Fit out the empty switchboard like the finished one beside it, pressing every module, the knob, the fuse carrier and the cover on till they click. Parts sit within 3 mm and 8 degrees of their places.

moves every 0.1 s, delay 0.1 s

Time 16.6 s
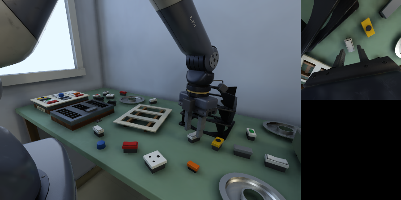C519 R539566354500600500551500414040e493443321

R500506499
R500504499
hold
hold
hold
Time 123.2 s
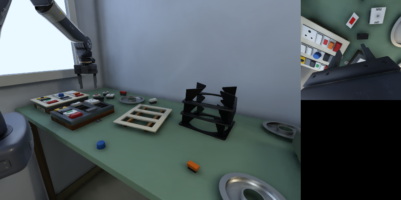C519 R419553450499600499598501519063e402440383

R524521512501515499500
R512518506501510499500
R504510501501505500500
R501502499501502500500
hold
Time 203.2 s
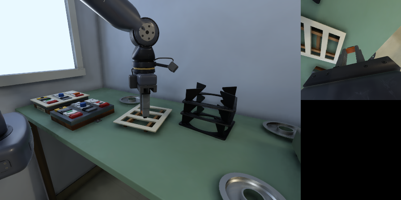C519 R496549359501600499521499402027e435433341

R455496547501519500500
R454497547501519500500
R455498546501519501500
R455500548501519501500
R455503547501519501500
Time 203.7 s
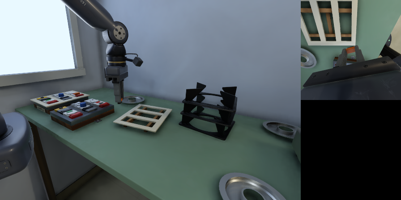C519 R471547385500600499485499401027e421429350

R456506546501519501500
R457510545500518500500
R463513540500516500500
R473515529501513501500
R484516517501510501500
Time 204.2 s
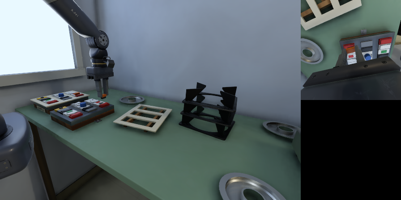C519 R448551409500600499454499411027e414430362

R494510507
hold
hold
hold
R500500499
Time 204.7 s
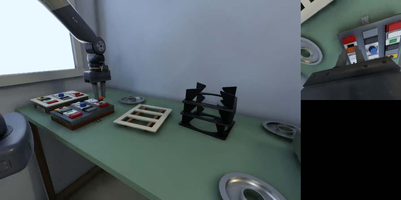C519 R444555414500600500446500416027e414432366

hold
R501500498
R501500498
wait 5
R500503499
R501507498500501500500
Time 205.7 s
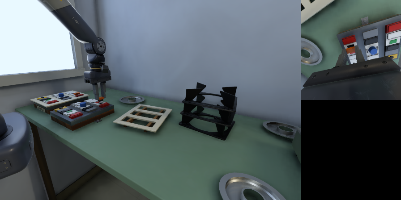C519 R444555413500600500446500416027e414432366

R501508498
R500508499
R500510499
R500513499
R500514499
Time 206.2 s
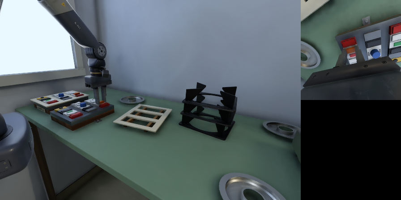C519 R444560413499600500445499416027e416434369

R500518499
R500519499
hold
R500518499
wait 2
R500508499
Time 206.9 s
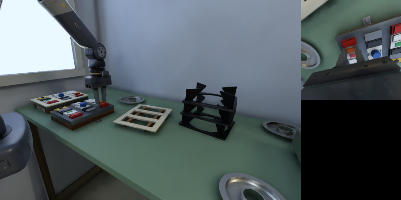C519 R444561413500600500445500416027e417435370

R500499499
R500498499500500500500
R500497499
hold
hold
R500497499500500500510
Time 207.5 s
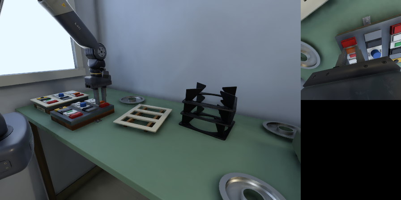C519 R444561413500600500445500416027e416435369

hold
hold
hold
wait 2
R501492498500500500540
R505485497500499500540
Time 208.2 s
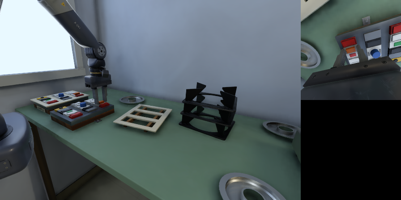C519 R444560413500600500445500416037e416434369

R520483494500498500540
R535486489500496500540
R546491485500495500540
R552494483500495500540
R554496483500495500535
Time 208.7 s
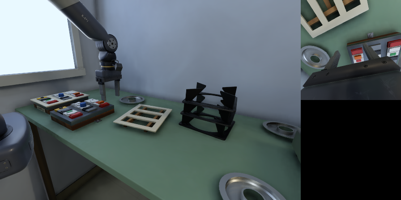C519 R461553408499600500451500413080e420433364

R554498483500494500500
R550500485500494499500
R544502486500496499500
R533504489500497499500
R520506493500498499500
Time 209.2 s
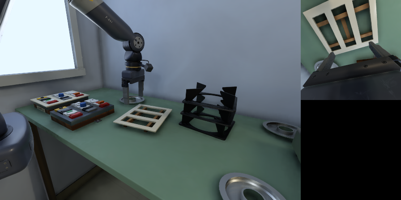C519 R488553400499600500459500409110e434439361

R509504497
hold
R499499499500500500500
hold
hold
hold
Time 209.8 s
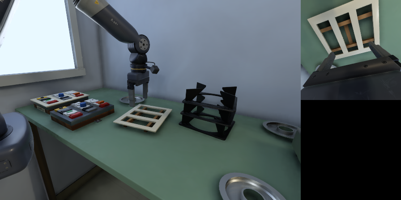C519 R491554399500600500460500408110e438441361

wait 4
R499499500
hold
hold
hold
R500508499
R500517499
R500522499
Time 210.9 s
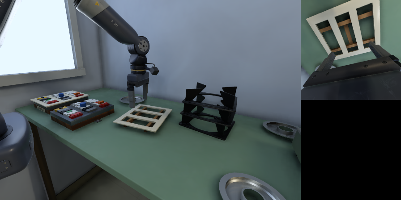C519 R491557399500600500460500408110e438442362

R500524500
R500523500
R499520499
R499511499
hold
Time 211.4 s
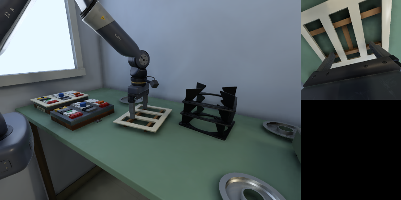C519 R491569399499600500460500408110e443448365

hold
hold
R500499499500500500470
hold
hold
hold
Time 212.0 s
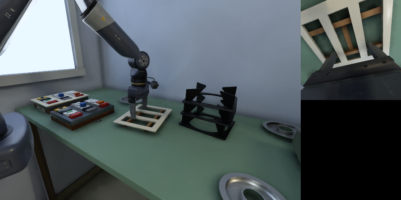C519 R491569399500600500460500408094e444448365

hold
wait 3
R498489500
R494478500
R477472502500502500500
R458472504500503500500
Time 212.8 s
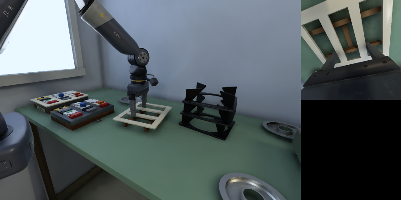C519 R490564399500600500460500408092e441445364

R445476506500504500500
R440482506500504500500
R436487506500504500500
R434490507500504501500
R435494507500504501500
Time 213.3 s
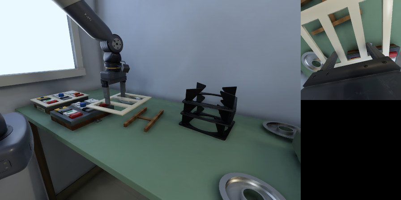C519 R462553403501600500454500411092e421432360

R436497507500504501500
R438500506500504501500
R444503506500504501500
R458507504500503501500
R473510503
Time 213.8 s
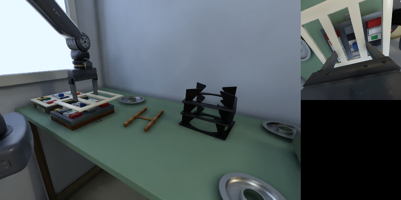C519 R428552407500600499447500415092e405427359

R488507501
R497502500501501500500
hold
R500499499500500500500
hold
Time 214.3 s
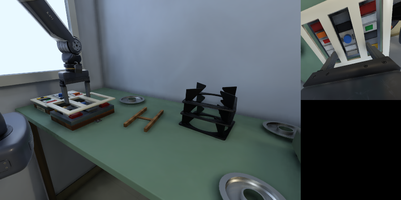C519 R421555407500600500445500416092e403427361

hold
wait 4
R501500500
hold
R501499499
hold
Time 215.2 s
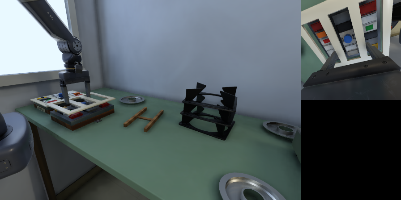C519 R421555408500600500446500416092e403427361

hold
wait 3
R500503500
R500507500
R500508499
R500507499
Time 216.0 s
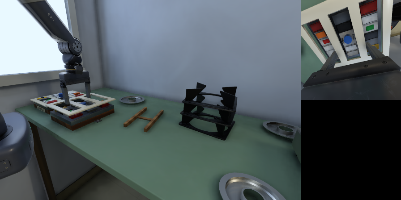C519 R421556408500600500446500416092e403428362

R500508499
R500509499
hold
R501501499
hold
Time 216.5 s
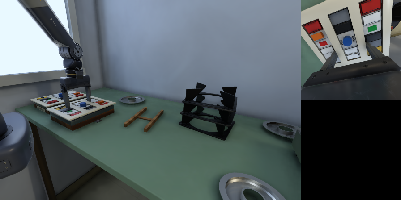C519 R421561408499600500446500416092e405430366

hold
R500499499500500500510
R500499499500500500507
hold
hold
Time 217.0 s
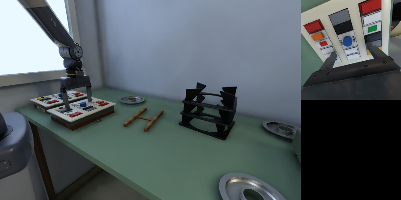C519 R421561408499600500446500416099e405430366

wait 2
R501495499500500500462
R502490498
R506490495
R510494493
R512498492
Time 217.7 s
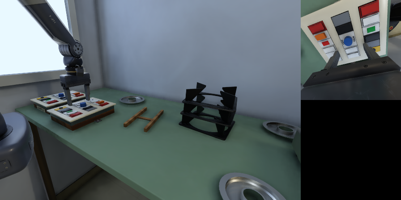C519 R422558407500600500446500416072e404428363

R512501492
R509505493
R506509495
R503512498
R501514499
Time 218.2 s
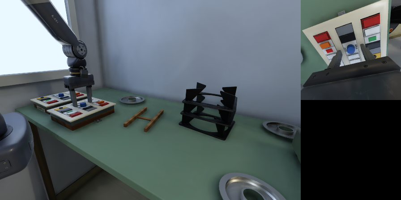C519 R427559403499600500446500416061e407429363

R500514499
R501516499
R500517499
R500515499
R500507499
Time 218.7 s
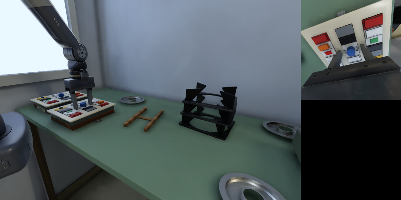C519 R428562403500600500446500416061e409430365

R500498499
R500491499
R501486499
R501490499
hold
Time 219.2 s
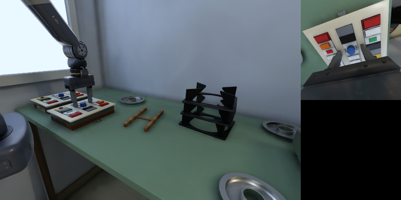C519 R428559403500600500446500416061e407429362

hold
hold
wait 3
R500492499500500500529
R500483499
R499473499
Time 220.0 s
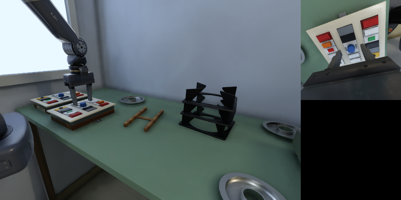C519 R428555403500600500446500416066e406428360

R499464499
R500458499
R501455500
R500457499
R500461499
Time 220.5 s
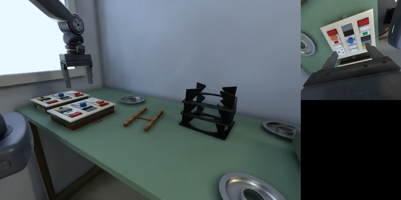C519 R428534403500600500446500416090e399422346

R500471499
R500480500
R500490500
hold
hold
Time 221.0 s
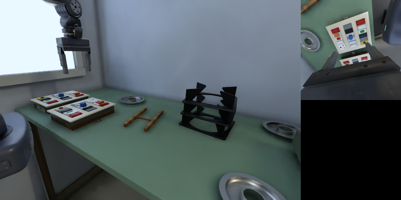C519 R427523403500600500446500416090e395421338

hold
hold
hold
hold
hold
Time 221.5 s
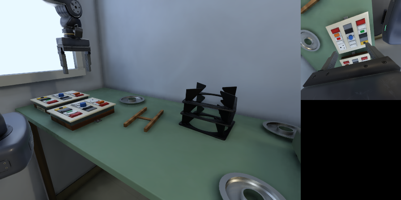C519 R427523403500600500446500416090e395421338

hold
hold
hold
hold
hold
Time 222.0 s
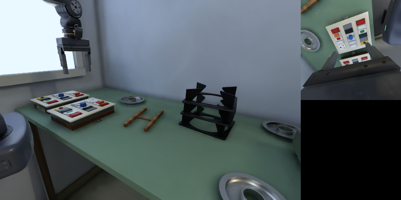C519 R427523403500600500446500416090e395421338

done
